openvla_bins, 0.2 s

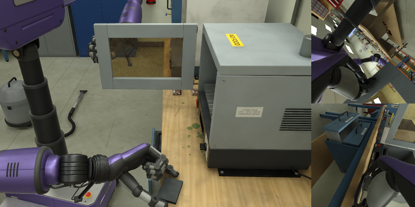R 41 296 955, 85 53 0, 32 -52 79, 79, tips 23 10 218, 26 154 219, 11 76 130, -17 70 116, -37 68 104. L -258 -225 1344, 21 35 -91, 97 -14 18, 0, tips 26 -66 217, 36 -89 217, 7 -93 219, -21 -95 212, -48 -94 191. Camera 772, -1 -85 -53

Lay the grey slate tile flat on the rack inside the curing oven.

128 128 128 128 128 128 119 129 128 128 128 128 128 128 128 128 128 128 128 128 128 128 128 128 128 128 128 128 0 128 128 128 128 128 128 128 128 128 128 128 128 128 128 128
